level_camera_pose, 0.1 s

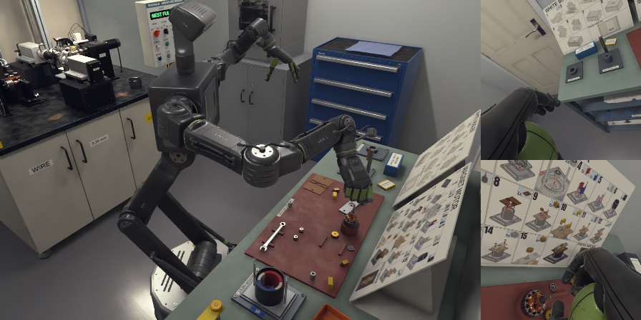R 332 640 785, 0 100 0, 34 0 -94, 14, tips 17 26 106, 17 67 108, 6 43 74, -10 40 66, -22 39 60. L 166 469 1377, 0 100 0, -99 0 15, 96, tips 15 12 123, 21 -106 124, 4 -106 125, -13 -107 122, -28 -104 102. Base. Camera 775, -1 53 85, 100 1 0
R583660446500600500534500406014t500500500i500500500m500500500r500500500l500500500 L542617594500600500401500515096t500500500i500500500m500500500r500500500l500500500 B500500500

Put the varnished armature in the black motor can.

R583662446500600500534500406013
